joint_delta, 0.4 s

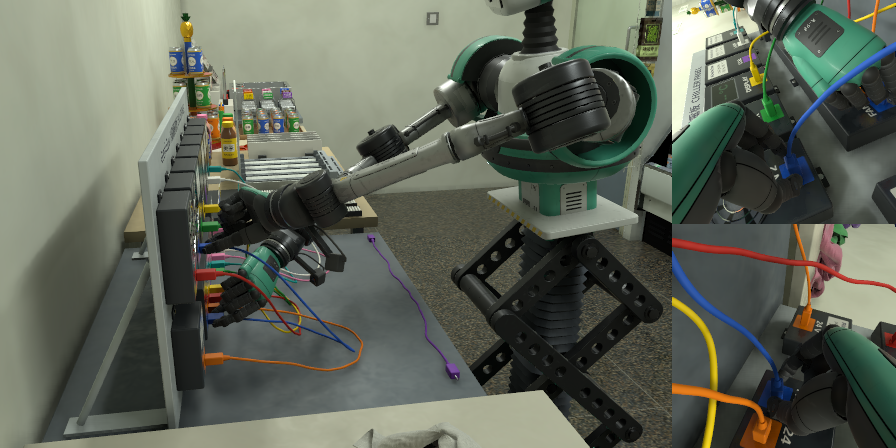R joints 66 -1 -80 51 29 -16 -38, 666 157 835, 86 2 -51, -4 100 -2, 6, tips 15 33 124, 17 65 126, 7 45 62, -10 43 56, -22 42 51. L joints 115 54 -131 89 24 16 -4, 666 207 984, 90 -8 -42, 11 99 3, 7, tips 16 -31 124, 16 -62 126, 7 -45 62, -10 -43 56, -22 -41 51. Torso joints 255. Base. Camera 624 1169 1336, -15 -93 -32, -99 16 -1

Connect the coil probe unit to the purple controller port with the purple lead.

R449579552704409382550508t500493500i498503499m499499510r500498506l500498505 L543584486614480464497506t500505500i499494500m500502508r500502506l501502505 B500500500
